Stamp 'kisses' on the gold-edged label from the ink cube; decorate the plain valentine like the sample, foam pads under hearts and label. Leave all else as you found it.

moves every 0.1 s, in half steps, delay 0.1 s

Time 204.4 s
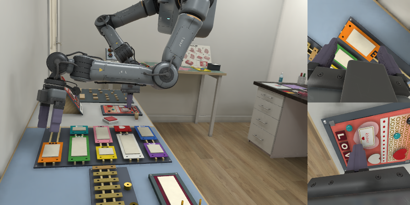C516 R475607593500600500404500473000e430506645 L422590455495595468433521572094e513543494

R491510483
R500510502
hold
R500498502
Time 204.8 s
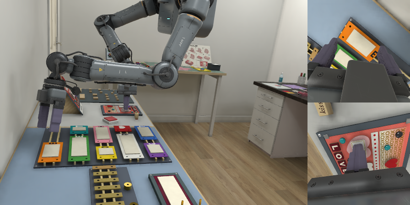C516 R472608588500600500404500473000e430506640 L422589455495595468433521572094e513543494

R506490500
R537492486
R566500476
R551510481
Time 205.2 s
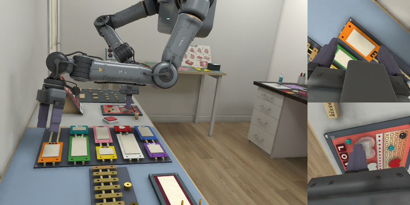C516 R477607587500600500404500473000e430507638 L422589455495595468433521572094e513543494

R516516495
R498514502
hold
R500498500
